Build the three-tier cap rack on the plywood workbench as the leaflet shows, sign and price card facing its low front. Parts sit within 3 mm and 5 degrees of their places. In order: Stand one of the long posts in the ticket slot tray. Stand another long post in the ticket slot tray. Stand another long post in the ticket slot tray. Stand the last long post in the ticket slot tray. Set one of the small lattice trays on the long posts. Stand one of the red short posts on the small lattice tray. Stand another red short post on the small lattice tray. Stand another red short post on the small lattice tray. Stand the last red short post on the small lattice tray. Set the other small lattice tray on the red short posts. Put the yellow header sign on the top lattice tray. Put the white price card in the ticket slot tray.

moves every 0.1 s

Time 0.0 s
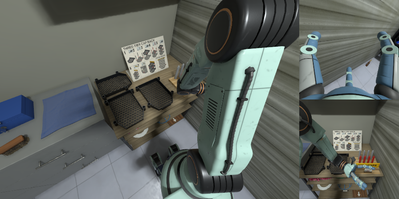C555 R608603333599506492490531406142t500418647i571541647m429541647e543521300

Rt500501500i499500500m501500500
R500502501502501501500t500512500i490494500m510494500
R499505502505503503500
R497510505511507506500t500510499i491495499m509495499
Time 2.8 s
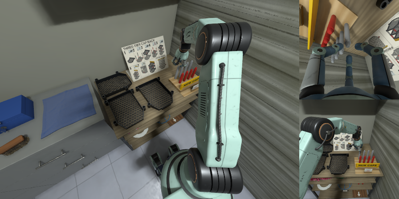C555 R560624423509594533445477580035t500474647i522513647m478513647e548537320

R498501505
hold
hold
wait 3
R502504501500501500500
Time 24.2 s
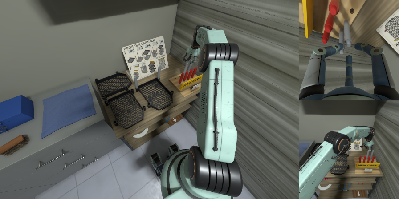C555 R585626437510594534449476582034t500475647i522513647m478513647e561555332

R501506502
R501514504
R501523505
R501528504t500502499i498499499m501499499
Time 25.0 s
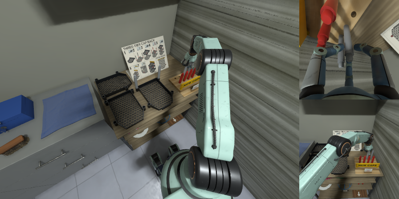C555 R585640439510594534449476582028t500477646i519511646m481511646e561561335

hold
Rt500504501i497498501m503499501
Rt500505500m504498500
Rt500506500i495497500m504497500
Rt500506500i495497500m504497500
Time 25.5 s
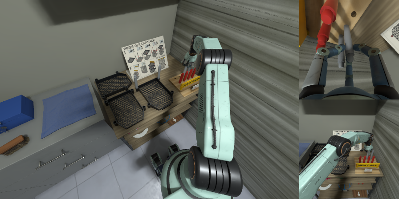C555 R585640439510594534449476582022t500481647i517510647m484510647e561561335

Rt500500499i499499499m504497500
Rt500503498i495496497m504498498
Rt500507496i491494495m508496495
Rt500511495i487493493m510494493
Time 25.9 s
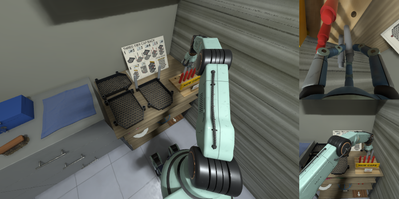C555 R585640439510594534449476582019t500482647i516509647m485508646e561561335

Ri488493494m510495495
hold
R500500500i489492494
hold
hold
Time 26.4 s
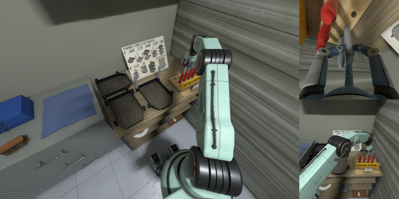C555 R585640439510594534449476582018t500483646i515510647m485509646e561561335

R500492500
R500484500
R498475498
R493469494
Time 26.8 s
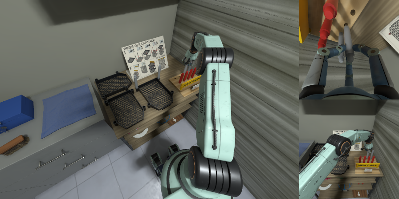C555 R585635439510594534449476582018t500483646i515509647m486508646e561559334

R481470486500498500500
R469475476500497500500
R461481470499497500500
R459486466499497500500
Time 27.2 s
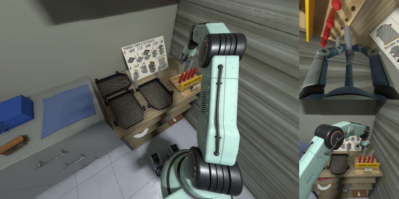C555 R573622430509594534446476581018t500483646i515509647m486508646e554543325

R458490464499496501500
R459493463498496501500
R460495462498496500500
R462497462498495500500
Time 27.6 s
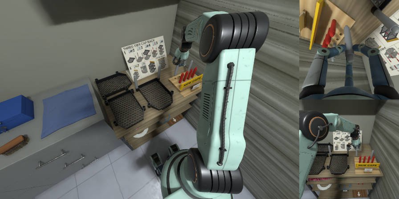C555 R555619414507594534441476578018t500483646i515509647m486508646e546529312

R462499460499495500500
R463500459499495501500
R463500458498495501500
R464500458498495500500i489491494
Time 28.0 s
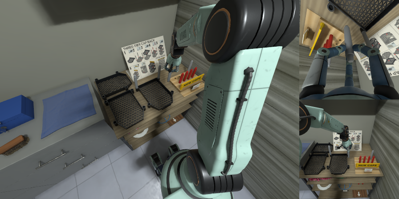C555 R538619397504594533436477573018t500483646i515509647m486508646e541520298

R465500457498496500500
R466499457498496501500
R466499457498495501500
R465499457499495500500
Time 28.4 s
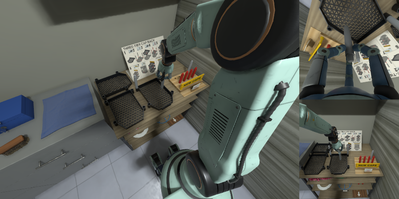C555 R523619378501595532431478569018t500483646i515509647m486508646e538513285

R465499457499496500500
R466501458498496500500
R467508460498496501500
R470514463498497501500
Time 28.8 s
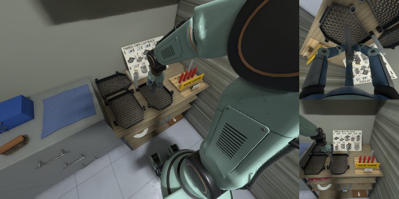C555 R508620360500595531427479565018t500483646i515509647m486508646e538510276

R480517475499498500500
R488519486499498500500
R495517494
R498512498
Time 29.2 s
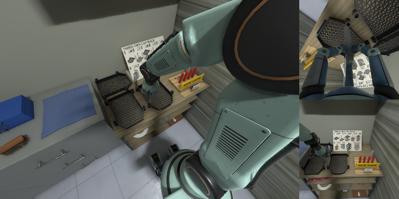C555 R502626352499595530425479563018t500483646i515509647m486508646e536510276

R500507499
R500502500
hold
hold
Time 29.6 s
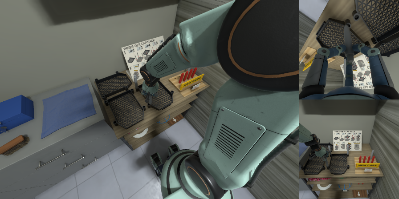C555 R502629352499595530425479563018t500483646i515509647m486508646e536511277

hold
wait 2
R496502502
R493504503
R495505502
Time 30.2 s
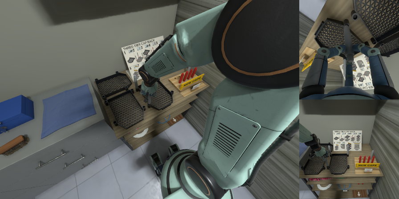C555 R500630353499595530425479563018t500483646i515509647m486508646e535511279

R498505501
R500505500
R500506500
R501507499
